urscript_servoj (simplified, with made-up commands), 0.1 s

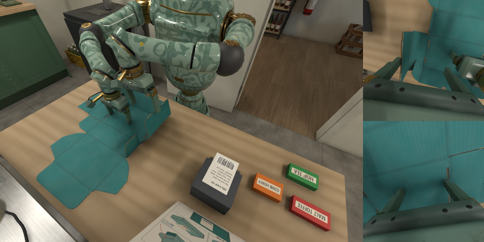R joints 91 18 -92 81 114 -101 94, 535 -72 15, 0 0 -100, 1 -100 0, 99. L joints 104 15 -87 84 137 -130 114, 515 74 143, 0 18 -98, -3 -98 -18, 110. Torso joints 284. Base. Camera 829 408 550, -58 -33 -74, -52 86 2
right: servoj([1.5916, 0.3209, -1.6127, 1.4116, 1.9942, -1.7667, 1.6397])
right: rq_move(26)
left: servoj([1.8078, 0.2691, -1.5269, 1.4738, 2.3882, -2.2688, 1.9883])
left: rq_move(0)
set_torso([0.284])
set_base([0.000, 0.000, 0.0000])

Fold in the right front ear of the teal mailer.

right: servoj([1.5823, 0.2957, -1.6360, 1.3811, 1.9846, -1.7789, 1.6463])
right: rq_move(23)
left: servoj([1.8079, 0.2807, -1.4841, 1.4864, 2.4034, -2.3008, 1.8611])
